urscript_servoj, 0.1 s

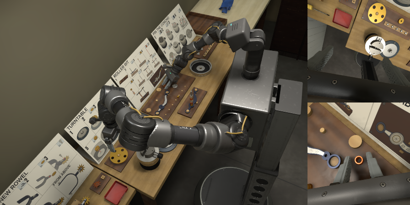R joints 62 54 -102 76 -16 8 -113, 598 -368 878, 45 45 -77, 71 -70 0, 34. L joints 128 33 -128 95 -72 30 147, 549 315 1230, 0 0 -100, 0 -100 0, 110. Torso joints 879. Base. Camera 34 868 2261, 32 -58 -75, -93 -36 -12
servoj([1.0852, 0.9347, -1.7729, 1.3318, -0.2876, 0.1445, -1.9789]) # right
rq_move(177) # right
servoj([2.2297, 0.5723, -2.2278, 1.6609, -1.2606, 0.5162, 2.5582]) # left
rq_move(0) # left
set_torso([0.879])
set_base([0.000, 0.000, 0.0000])

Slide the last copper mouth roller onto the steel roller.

servoj([1.0852, 0.9332, -1.7728, 1.3289, -0.2880, 0.1458, -1.9790]) # right
rq_move(255) # right
set_base([0.000, 0.000, 0.0001])
